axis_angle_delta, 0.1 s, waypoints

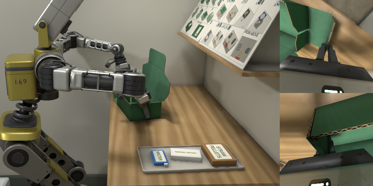R 476 -79 805, 35 1 -94, -2 100 0, 9. L 469 265 855, 18 -28 -94, -2 96 -29, 12. Base. Camera 6 -1334 1356, 31 90 -31, 95 -31 3

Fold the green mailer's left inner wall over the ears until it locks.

right position: 0.1 0.0 -0.4; rotation: 0.16 0.99 0.02 0.3; gripper: 0.6
left position: 0.0 0.0 0.1; rotation: -0.64 -0.13 -0.75 0.5; gripper: 0.0
base: 0.0 0.0 0.0
